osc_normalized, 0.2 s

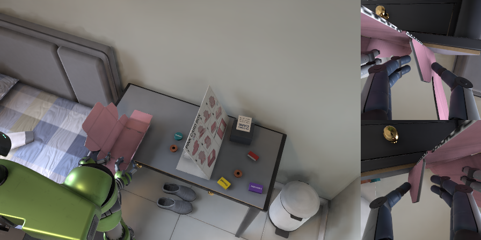R 498 -109 54, 95 13 -30, -10 99 13, 40, tips 0 -29 146, 12 28 146, -12 27 146. L 523 28 53, 83 -46 -30, 46 88 -9, 42, tips 0 30 146, 12 -29 146, -12 -29 147. Base. Camera -199 -528 1633, 54 10 -84, 20 -98 1

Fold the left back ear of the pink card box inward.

[-0.173, -0.020, 0.053, 0.000, 0.000, 0.000, 0.37, 0.000, 0.000, 0.000, 0.000, 0.000, 0.000, 0.000, 0.000, 0.000, -0.124, 0.066, 0.047, 0.000, 0.000, 0.000, 0.33, 0.000, 0.000, 0.000, 0.000, 0.000, 0.000, 0.000, 0.000, 0.000, 0.000, 0.000, 0.000]
